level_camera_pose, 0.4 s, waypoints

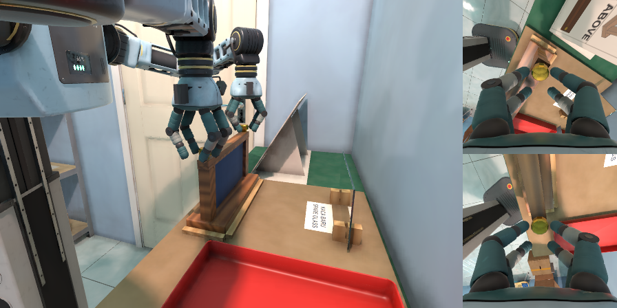R -60 130 442, 0 100 0, 88 0 -48, 31, tips 19 -23 131, 19 23 131, -19 21 130, -19 -21 130. L 39 131 691, 0 100 1, 98 0 19, 30, tips 18 23 131, 19 -23 131, -19 -21 130, -19 21 130. Base. Camera 328, 0 29 96, 100 1 0
R485533360500600500588500452031t500500500i500500500m500500500r500500500 L510533423500600501598500519030t500500500i500500500m500500500r500500500 B500500500

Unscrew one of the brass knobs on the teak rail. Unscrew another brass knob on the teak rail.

R483533365500600500495500400030m500502501r500498501 L505533425501600500559500420031t500501500m500498501r500502501
